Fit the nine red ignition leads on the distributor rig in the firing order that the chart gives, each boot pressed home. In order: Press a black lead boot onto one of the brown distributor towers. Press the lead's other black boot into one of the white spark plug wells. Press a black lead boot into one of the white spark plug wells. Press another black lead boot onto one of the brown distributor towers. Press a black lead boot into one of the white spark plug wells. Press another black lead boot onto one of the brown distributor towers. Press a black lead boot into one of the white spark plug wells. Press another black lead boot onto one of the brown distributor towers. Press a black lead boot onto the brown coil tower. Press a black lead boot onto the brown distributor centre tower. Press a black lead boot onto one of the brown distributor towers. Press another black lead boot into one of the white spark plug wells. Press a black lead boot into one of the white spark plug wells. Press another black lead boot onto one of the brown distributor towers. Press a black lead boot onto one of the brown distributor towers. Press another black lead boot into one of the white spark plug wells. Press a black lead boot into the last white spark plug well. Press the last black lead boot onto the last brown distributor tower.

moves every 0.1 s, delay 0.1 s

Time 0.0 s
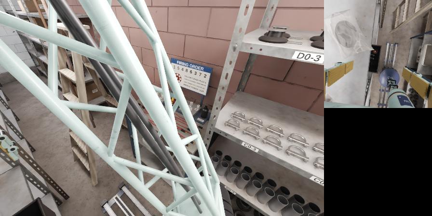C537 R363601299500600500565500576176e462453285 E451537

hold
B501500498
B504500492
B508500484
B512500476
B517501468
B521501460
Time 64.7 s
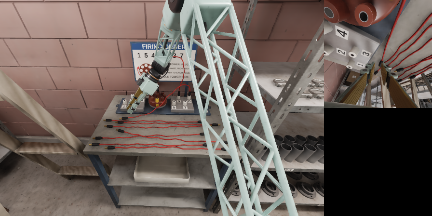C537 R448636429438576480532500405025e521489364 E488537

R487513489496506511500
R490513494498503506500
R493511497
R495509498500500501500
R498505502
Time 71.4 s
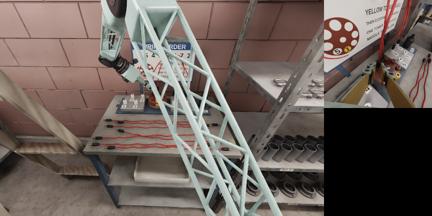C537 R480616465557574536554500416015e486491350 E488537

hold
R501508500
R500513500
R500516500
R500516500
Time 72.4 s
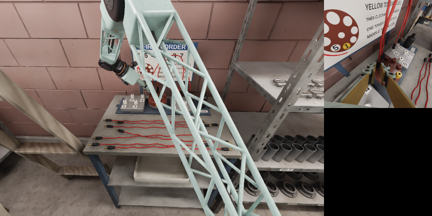C537 R479619465558572537554499416015e484493351 E488537

hold
hold
R500500500500501500510
hold
R498498499
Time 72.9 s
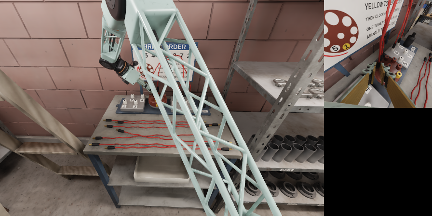C537 R479619465557574536554499416019e485492351 E488537

R496495497
R489489494
R483486490
R476486485499500502500
R474490482498501504500
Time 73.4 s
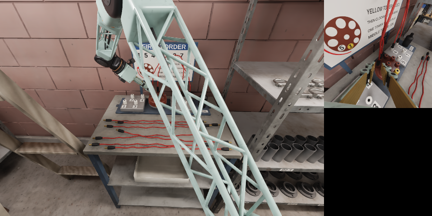C537 R474614461557574536554500416026e483490349 E488537

R476494484497503508500
R479499486496504512500
R484501488495505516500
R486503489495505518500
R487504489494506519500
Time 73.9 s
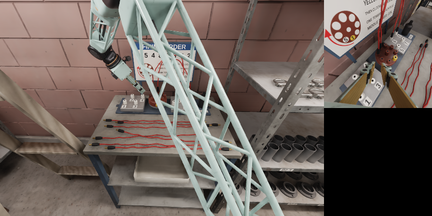C537 R463612454544585529548505412026e484486344 E488537

R487504488494506520500
R487505488494505520500
R486505487495505520500
R486507487494505520500
R487507486494505520500
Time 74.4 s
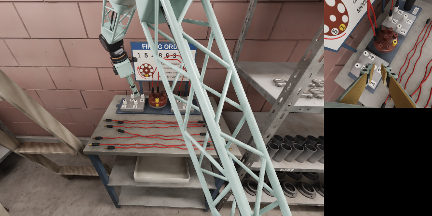C537 R456615447518597518537511408026e494480342 E488537

R487508486494506520500
R487507485494506520500
R487509484494505520500
R487510484495505520500
R487510483495505520500
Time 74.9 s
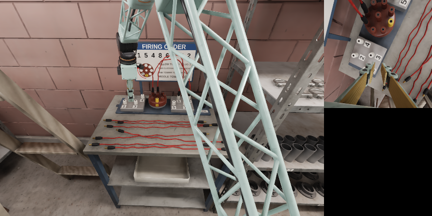C537 R449619440490599510525512404026e503475341 E488537

R487511483494505520500
R487512482494505519500
R487513482494505519500
R487514481495505520500
R487515481494506520500
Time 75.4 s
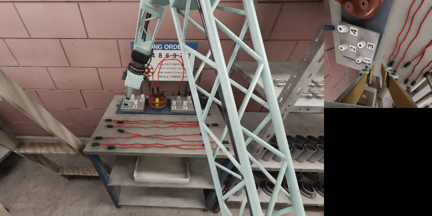C537 R442625430461592504512510401026e511473342 E488537

R487515480494506520500
R487515480495505519500
R488515481495504518500
R490514484496504516500
R494511489497503512500
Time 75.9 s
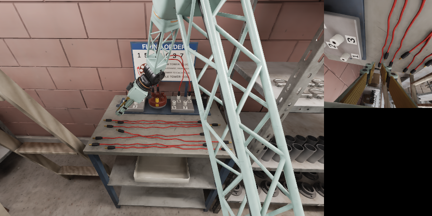C537 R434633419432574503499503400026e515477348 E488537

R496506492498502508500
hold
R500502499
hold
R500501500
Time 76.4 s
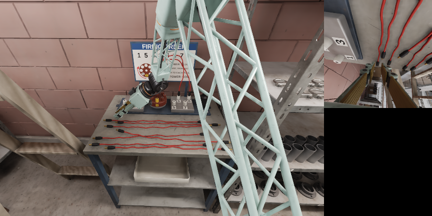C537 R433635416426567503496501400026e516480352 E488537

R499500500
R495502500500499502500
R489504500500499505500
R479508502500500510500
R472509502500500513500
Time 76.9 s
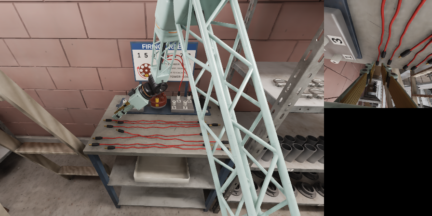C537 R429637416423564502497500400026e515482354 E488537

R471513502500500513500
R476514502500500511500
R484514501501500507500
R491513501
R496508499
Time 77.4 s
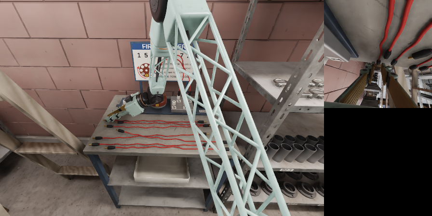C537 R418643417414551502498499400026e509494365 E488537

R499506500
R500502500
hold
hold
R500500500500500500474
hold
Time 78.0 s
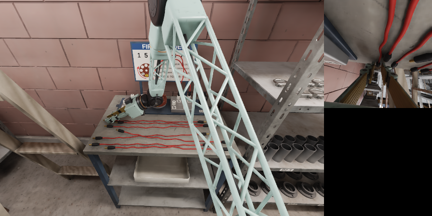C537 R417645417413550502497500400026e508497367 E488537

hold
hold
hold
hold
hold
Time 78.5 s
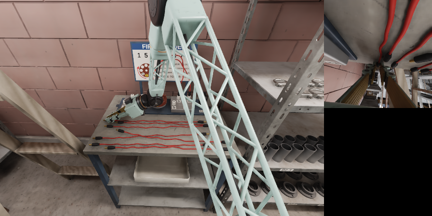C537 R417645417413550502498500400015e508497367 E488537

hold
R501496500
R503492500
R506484502501498498500
R508479505502497496500
R511479509504494492500
R512482513507492490500
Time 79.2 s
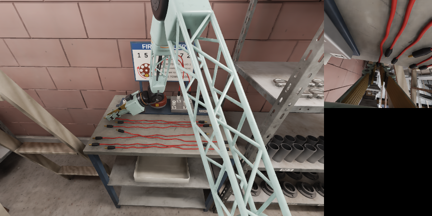C537 R419640418414552501499502400015e510492364 E488537

R513485516509491488500
R513486517510491486500
R513487517510491485500
R513487517510491485500
R513488516510490486500
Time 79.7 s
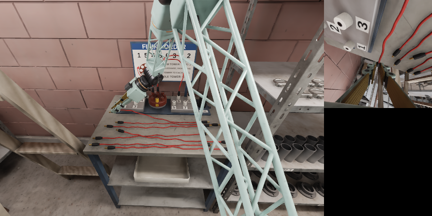C537 R426631426427568497517515403015e513484356 E488537

R512489515510490486500
R512490515510491486500
R513490515511491486500
R513491515511491486500
R513492514510491485500
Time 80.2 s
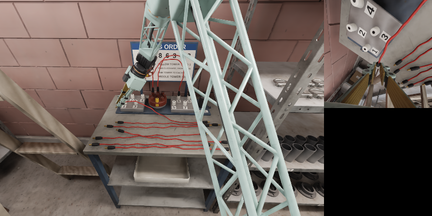C537 R433625434445584499539525411015e512479350 E488537

R513492512510491485500
R513492512511490485500
R513493512511490485500
R512494512510491485500
R513495511510491485500
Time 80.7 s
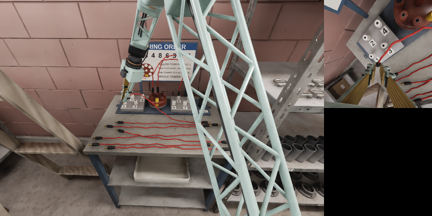C537 R440621442466594508560528425015e508477345 E488537

R513495511510490485500
R512495510511490485500
R513496510511491485500
R513496509511491485500
R513497509510491485500
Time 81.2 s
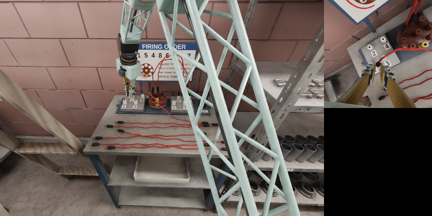C537 R447618448487597521578523442015e504475341 E488537

R513498509510490485500
R513499509511490485500
R513499508511491485500
R512500508510491486500
R512501511509492487500
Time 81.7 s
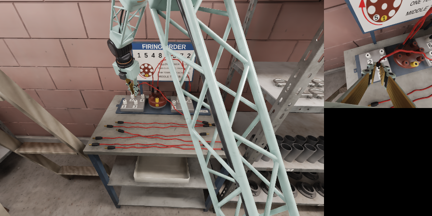C537 R454616453505593537591511461015e500474336 E488537

R512503515508493489500
R512506522505496493500
R511509527502498496500
R509510525
R506509518
